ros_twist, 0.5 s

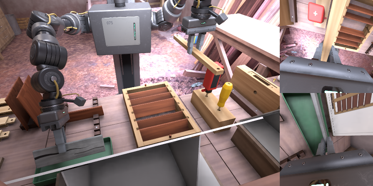R 822 -168 93, 57 12 -82, 80 17 58, 7. L 530 301 254, 0 0 -100, 21 -98 0, 25. Base. Camera 1103 71 530, -77 2 -64, 5 100 -3

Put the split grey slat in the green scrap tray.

right_twist: {linear: {x: 0.011, y: 0.003, z: -0.080}, angular: {x: 0.00, y: 0.01, z: 0.00}}
right_gripper: {position: 0.040}
left_twist: {linear: {x: 0.000, y: 0.000, z: 0.000}, angular: {x: 0.00, y: 0.00, z: 0.00}}
left_gripper: {position: 0.000}
cmd_vel: {linear: {x: 0.000, y: 0.000}, angular: {z: 0.000}}
